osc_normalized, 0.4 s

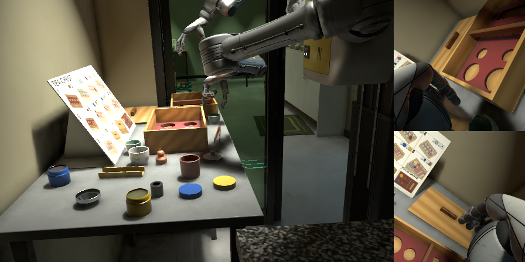R 486 -492 284, 0 0 -100, 100 0 0, 104, tips 9 -10 133, 25 112 135, 7 113 135, -11 113 131. L 418 -299 84, 13 13 -98, -91 40 -7, 40, tips 12 -12 134, 16 -90 136, 7 -47 80, -11 -43 71. Base. Camera 489 986 372, 0 -95 -30, -100 1 -5

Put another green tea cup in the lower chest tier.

[-0.001, -0.002, -0.001, 0.000, 0.000, 0.000, -1.00, 0.000, 0.000, 0.000, 0.000, 0.000, 0.000, 0.000, 0.000, 0.000, 0.000, 0.000, 0.000, -0.001, 0.001, -0.200, 0.000, 0.000, 0.000, 0.22, 0.000, 0.000, 0.000, 0.000, 0.000, 0.000, 0.000, 0.000, 0.000, 0.000, 0.000, 0.000, 0.000, 0.000, 0.000]
